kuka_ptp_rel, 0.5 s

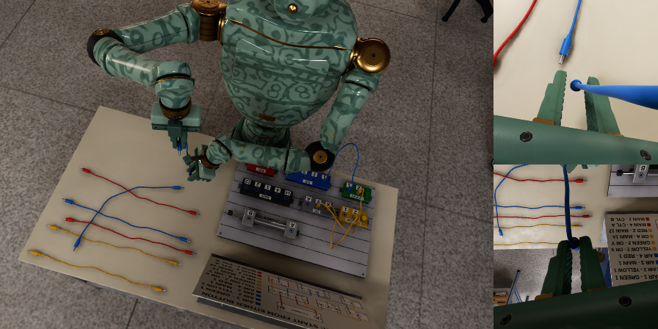R joints 106 43 -71 105 149 -137 -77, 453 -196 1244, 17 4 -98, -22 98 0, 10. L joints 65 -6 -94 80 68 -66 41, 388 -204 896, 18 -47 -86, -94 -35 0, 22. Torso joints 388. Base. Camera 859 4 2083, -43 -2 -90, -24 97 9

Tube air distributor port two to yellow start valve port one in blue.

R: PTP_REL {A1 0.22, A2 -0.24, A3 -0.53, A4 -0.21, A5 0.37, A6 -0.08, A7 0.40}
R: GRIP(0.0)
L: PTP_REL {A1 1.94, A2 0.04, A3 -0.62, A4 0.99, A5 2.05, A6 -0.94, A7 1.26}
L: GRIP(0.0)
SET_torso({t1 -1.1})
